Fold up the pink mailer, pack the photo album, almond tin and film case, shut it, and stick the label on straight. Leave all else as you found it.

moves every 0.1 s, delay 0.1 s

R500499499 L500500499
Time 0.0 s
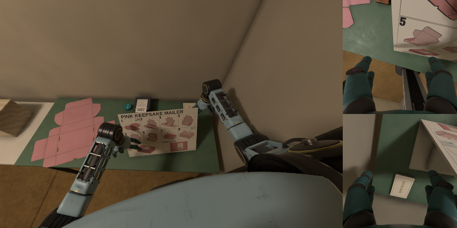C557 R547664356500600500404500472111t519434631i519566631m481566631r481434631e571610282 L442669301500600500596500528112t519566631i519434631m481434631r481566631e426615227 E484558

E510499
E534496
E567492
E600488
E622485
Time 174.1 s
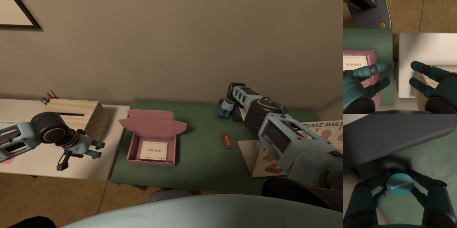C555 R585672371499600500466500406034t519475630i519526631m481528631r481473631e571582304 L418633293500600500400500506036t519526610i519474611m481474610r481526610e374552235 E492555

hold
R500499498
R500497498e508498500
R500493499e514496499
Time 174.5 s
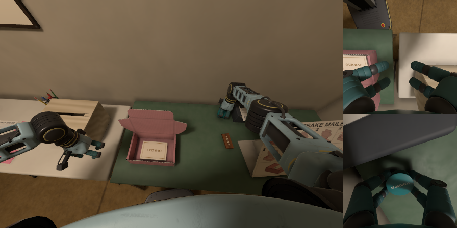C555 R584672371500600500466500406034t519475630i519526631m481528631r481473631e573581304 L418632293500600500400500506036t519526610i519474611m481474610r481526610e374552235 E492555

R500485499e529490498
R500474499e540483495
R498465494
R494459487
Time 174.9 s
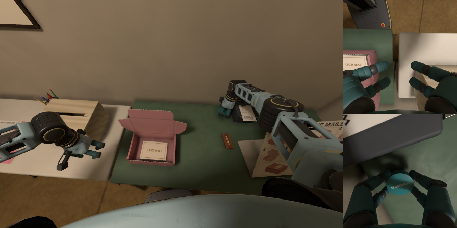C555 R584665371500600500466500406034t519475630i519526631m481528631r481473631e586576302 L418633292500600500400500506036t519526610i519474611m481474610r481526610e374552235 E492555

R489458480
R485458474
R485465476
R490478483
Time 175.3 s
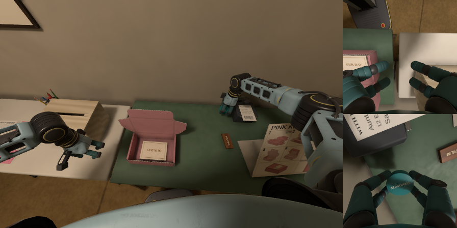C555 R580652365500600501466501406034t519475630i519526631m481528631r481473631e601568296 L418632293500600500400500506036t519526610i519474611m481474610r481526610e374552235 E492555

hold
hold
hold
hold
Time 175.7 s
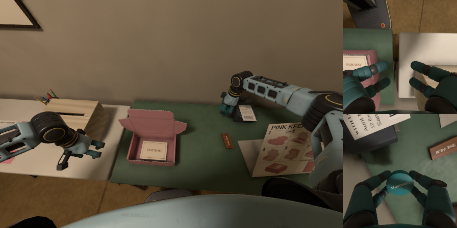C555 R579649363500600500466500406034t519475630i519526631m481528631r481473631e603567295 L418633293500600500400500506036t519526610i519474611m481474610r481526610e374552235 E492555

R488497479499504500500
R477495459500509500500
R468494443500513500500e525490478
R465494438500514500500e522491479
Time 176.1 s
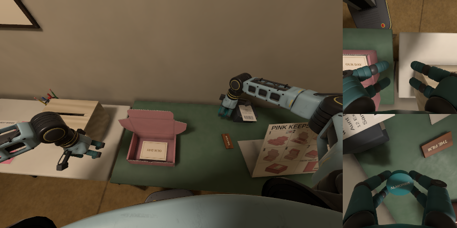C555 R573648353500600501459501409034t519475630i519526631m481528631r481473631e608565290 L418632292500600500400500506036t519526610i519474611m481474610r481526610e374552235 E492555

R464494437499514501500e517493482
R464495437499514501500
R464495437499514501500t499511497i501481494m501477493r501522493
R464495437499514501500
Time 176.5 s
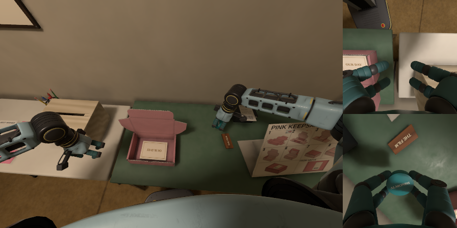C555 R561647332500600501444501417034t519475630i519526631m481528631r481473631e614563284 L418633293500600500400500506036t519526610i519474611m481474610r481526610e374552235 E492555

R464494437499514501500
R464494437499515500500 L500499499501501500500
R461495439499515500500i501481494m501477493r501522493
R457495444499516500500i501481494m501477493r501522493
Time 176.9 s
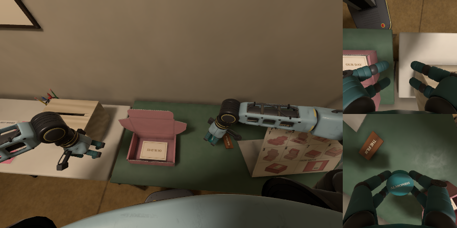C555 R549645312500600501431501428034t519475630i519526631m481528631r481473631e615565282 L418633293500600500400500507036t519526610i519474611m481474610r481526610e374552235 E492555

R449495456499518501500i501481494m501477493r501522493e476516525
R440496471499520501500i501481494m501477493r501522493
R434497486499522501500i501481494m501477493r501522493
R431497497499522501500i501481494m501477493r501522493
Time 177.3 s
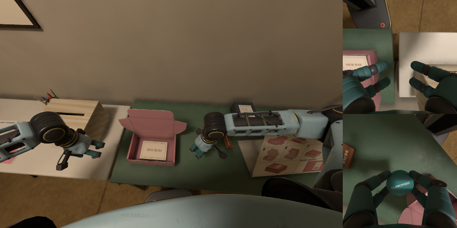C555 R530643300500600501417501445034t519475630i519526631m481528631r481473631e604571292 L418632293500600500400500507036t519526610i519474611m481474610r481526610e374552235 E492555

R430497502499522501500i501481494m501477493r501522493
R429497503500522501500i501481494m501477493r501522493
R429497504500522501500i501481494m501477493r501522493
R430497504501522501500i501481494m501477493r501522493
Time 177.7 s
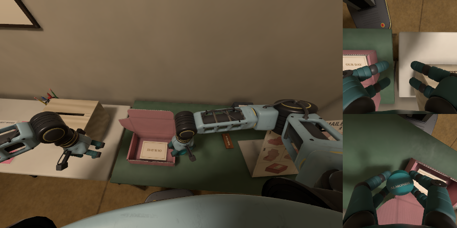C555 R506643301501600500405501468034t519475630i519526631m481528631r481473631e582579302 L418632293500600500400500507036t519526610i519474611m481474610r481526610e374552235 E492555

R430498505501522501500i501481494m501477493r501522493
R432499506501522501500i501481494m501477493r501522493
R436501511501520501500i501481494m501477493r501522493
R442505515501517501500i502481494m502477493r501522493e442501497
